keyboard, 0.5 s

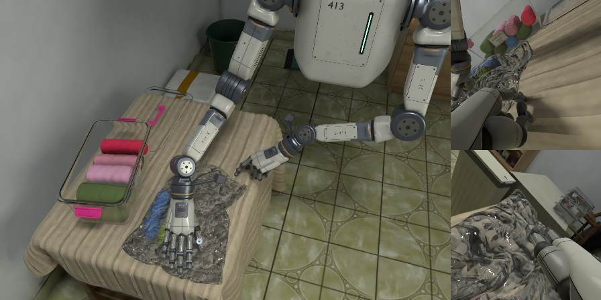R -126 964 568, -3 99 -12, -2 -12 -99, 29, tips 55 104 74, 27 143 96, 4 153 102, -18 145 97, -40 123 85. L 77 945 791, -18 98 -3, 97 19 18, 0, tips 32 -78 94, 28 -110 122, 5 -40 64, -10 -38 58, -22 -38 55. Camera 1458, -2 72 69, 100 2 0

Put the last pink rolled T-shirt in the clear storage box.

R> x1 L> r9 index 1 -1 0
